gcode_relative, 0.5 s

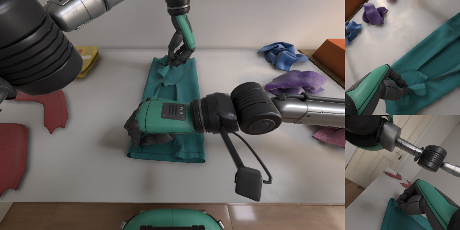R 360 73 835, 1 53 -84, 9 84 53, 0, tips 12 41 125, 22 50 126, 3 53 127, -12 47 122, -27 49 109. L 641 2 850, 0 51 -86, 9 86 50, 0, tips 15 -39 125, 21 -50 126, 6 -51 126, -13 -47 121, -27 -49 110. Base. Head 0 32. Camera 246 0 1085, 59 0 -81, 0 -100 0

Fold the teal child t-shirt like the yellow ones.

T1 G91 G1 X-0.2 Y-5.0 Z-6.4 A4.1 B-0.1 C0.2 S0.0
T2 G91 G1 X-1.5 Y-10.8 Z-16.0 A3.7 B1.0 C-1.6 S0.0
